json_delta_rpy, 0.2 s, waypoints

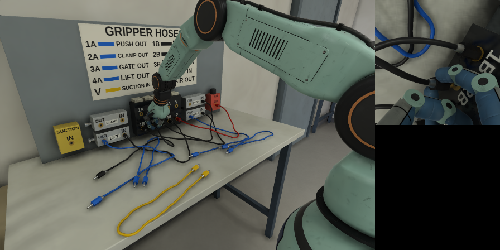R 722 -37 58, 43 -4 -90, 90 -9 43, 20, tips 0 28 100, 15 -3 143, -10 -3 139. Base. Camera -42 385 413, 72 -58 -37, -63 -78 -1

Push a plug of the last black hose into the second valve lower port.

{"arm": {"position": {"x": 11.5, "y": -1.6, "z": 0.0}, "rotation": {"roll": 0.0, "pitch": -0.3, "yaw": 0.0}, "grip": 0.04, "thumb": {"thumb_x": 0.0, "thumb_y": -0.1, "thumb_z": 0.1}, "index": {"index_x": -19.5, "index_y": 2.3, "index_z": -8.5}, "middle": {"middle_x": 13.8, "middle_y": 2.8, "middle_z": -5.2}}, "base": {"forward": 0.0, "left": 0.1, "turn_left": 0.0}}
